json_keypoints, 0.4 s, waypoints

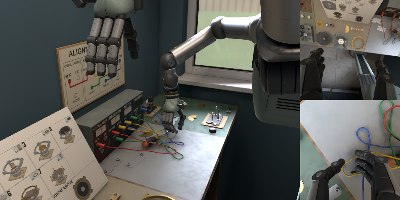R 434 -325 38, -21 13 -97, 53 85 0, 26, tips 0 -23 145, 23 21 146, 0 21 147, -23 21 147. L 402 271 495, 0 0 -100, 0 -100 0, 126, tips 0 76 145, 23 -74 147, 0 -74 147, -23 -74 147. Base. Camera 139 767 622, 34 -87 -37, -93 -36 0
{"right": {"points": [459.1, -341.0, 154.4, 421.8, -345.0, 38.1, 446.5, -305.9, 38.1], "thumb": [0.0, -22.6, 144.8], "index": [23.0, 21.1, 146.3], "middle": [0.0, 21.4, 146.6], "ring": [-23.0, 20.9, 146.5]}, "left": {"points": [402.4, 271.4, 614.5, 402.2, 198.3, 494.5, 402.1, 344.4, 494.5], "thumb": [0.0, 75.7, 144.9], "index": [23.0, -74.1, 146.5], "middle": [0.0, -74.1, 146.5], "ring": [-23.0, -74.1, 146.5]}, "base": [0.0, 0.0, 0.000]}

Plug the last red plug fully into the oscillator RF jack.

{"right": {"points": [449.0, -335.3, 200.7, 411.6, -339.3, 84.4, 436.3, -300.2, 84.3], "thumb": [0.0, -22.4, 144.8], "index": [23.0, 21.2, 146.2], "middle": [0.0, 21.9, 146.4], "ring": [-23.0, 21.2, 146.6]}, "left": {"points": [402.6, 271.4, 614.5, 402.3, 198.3, 494.5, 402.2, 344.4, 494.4]}, "base": [0.1, 0.1, 0.000]}
